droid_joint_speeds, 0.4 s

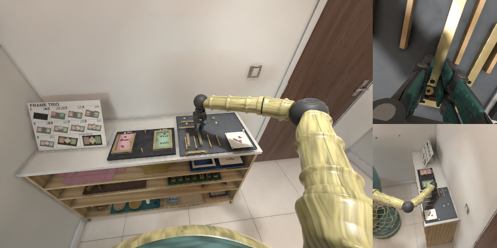R joints 91 40 75 88 91 75 50, 828 -202 52, 0 1 -100, 3 100 1, 15. Torso joints 711. Base. Head -9 40. Camera 133 -14 719, 75 -11 -65, -15 -99 0

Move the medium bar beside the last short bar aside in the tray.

[-0.04, 0.02, -0.03, 0.02, -0.04, -0.06, 0.00, 1.00, 0.000, 0.000, 0.000, 0.000, 0.00, 0.00]
